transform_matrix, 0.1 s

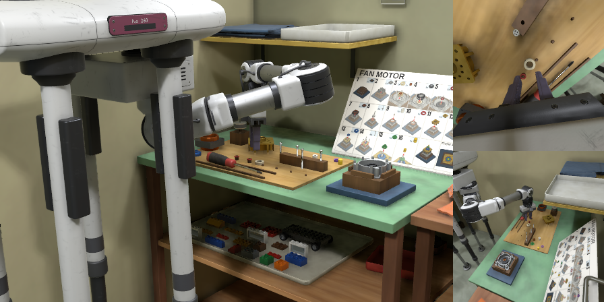R 663 59 851, -1 -1 -100, -64 -77 2, 30. Base. Camera -696 -983 1309, 73 62 -27, 64 -77 -2
matrix: 0.765 -0.643 -0.010 0.663 -0.643 -0.765 -0.012 0.059 0.000 0.016 -1.000 0.851; gripper: 0.030
base: 0.000 0.000 0.000

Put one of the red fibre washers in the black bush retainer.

matrix: 0.763 -0.646 -0.002 0.663 -0.646 -0.763 -0.004 0.079 0.001 0.004 -1.000 0.839
